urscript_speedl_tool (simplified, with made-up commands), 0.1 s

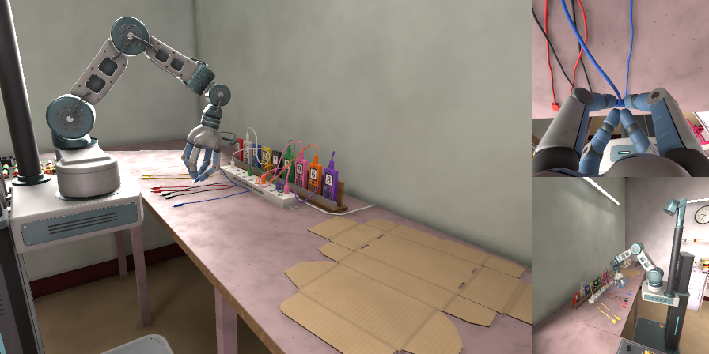R -220 326 1070, -28 95 -16, -23 -23 -95, 11, tips 0 -20 156, 20 0 156, 0 10 152, -9 0 152. Base. Camera 416, 0 30 95, 100 -1 0

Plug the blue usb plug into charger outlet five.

speedl(in_tool([0.059, -0.088, -0.065, 0.50, 0.51, -0.04]), a=5)
rq_move(255)
set_thumb([0.000, 0.000, 0.000])
set_index([0.000, 0.000, 0.000])
set_middle([0.000, 0.000, 0.000])
set_ring([0.000, 0.000, 0.000])
set_base([0.000, 0.000, 0.00])
